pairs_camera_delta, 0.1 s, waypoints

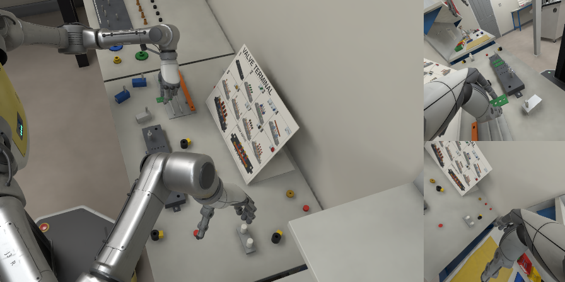R 21 188 923, -10 81 58, 83 -26 50, 104, tips 9 -10 133, 25 112 135, 6 113 135, -11 113 131. L -180 -163 1507, -20 65 73, -33 -75 58, 9, tips 16 -33 134, 17 -68 135, 7 -48 68, -11 -46 61. Base. Camera 1221, 2 -60 -80

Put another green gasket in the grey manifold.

R: position x=+0 y=+0 z=+0 rotation rx=+0.0 ry=+0.0 rz=+0.0 thumb thumb_x=+0 thumb_y=+0 thumb_z=+0 index index_x=+0 index_y=+0 index_z=+0 middle middle_x=+0 middle_y=+0 middle_z=+0 ring ring_x=+0 ring_y=+0 ring_z=+0 | L: position x=+0 y=+26 z=-27 rotation rx=-0.5 ry=-0.1 rz=-0.3 grip=-9 thumb thumb_x=+1 thumb_y=-12 thumb_z=-3 index index_x=+1 index_y=+12 index_z=-4 middle middle_x=+0 middle_y=+0 middle_z=+0 ring ring_x=+0 ring_y=+1 ring_z=+0 | base forward=-1 left=+1 turn_left=+0.0
